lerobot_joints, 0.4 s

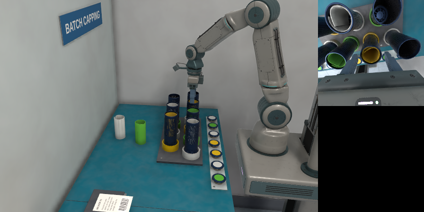R joints 2 10 -33 122 7 50 -35, 384 -204 204, -1 0 -100, -6 -100 0, 67. Torso joints 488. Base. Camera 369 1061 756, 13 -89 -43, -99 -14 0
{"j1.pos": 2.0, "j2.pos": 10.3, "j3.pos": -32.9, "j4.pos": 122.0, "j5.pos": 7.0, "j6.pos": 50.1, "j7.pos": -35.4, "grip.pos": 61, "t1.pos": 487.7, "forward.pos": 0.0, "left.pos": 0.0, "turn_left.pos": 0.0}

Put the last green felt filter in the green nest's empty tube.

{"j1.pos": -1.3, "j2.pos": 13.1, "j3.pos": -30.4, "j4.pos": 114.5, "j5.pos": 7.9, "j6.pos": 55.0, "j7.pos": -29.5, "grip.pos": 61, "t1.pos": 487.7, "forward.pos": 0.1, "left.pos": 0.0, "turn_left.pos": 0.0}
